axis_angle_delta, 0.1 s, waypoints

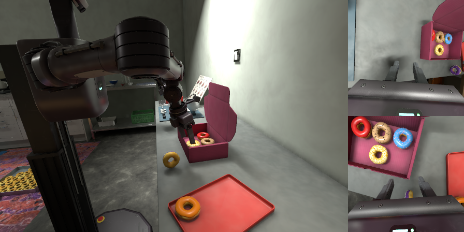R 463 -115 123, 25 7 -97, 30 -96 0, 61. L 472 309 168, 28 -40 -87, -7 -92 39, 35. Base. Camera 306 -732 431, 16 94 -31, 98 -19 -6

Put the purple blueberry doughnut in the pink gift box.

right position: 0.5 2.0 0.1; rotation: -0.01 -0.02 1.00 2.8; gripper: 6.0
left position: -0.1 -0.1 0.0; rotation: -0.43 -0.89 -0.17 0.1
base: 0.0 0.0 0.0
